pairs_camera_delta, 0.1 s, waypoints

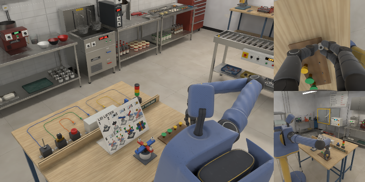R 442 302 2003, 2 86 51, 42 45 -79, 5, tips 0 -13 176, 15 15 178, -15 13 178. Base. Camera 1372, -1 -85 -53

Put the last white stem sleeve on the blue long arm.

position x=-16 y=-24 z=-30 rotation rx=-0.1 ry=-0.5 rz=-0.3 grip=-5 thumb thumb_x=+0 thumb_y=+8 thumb_z=-3 index index_x=+0 index_y=-5 index_z=-3 middle middle_x=+0 middle_y=-6 middle_z=-2 | base forward=+0 left=+0 turn_left=+0.0
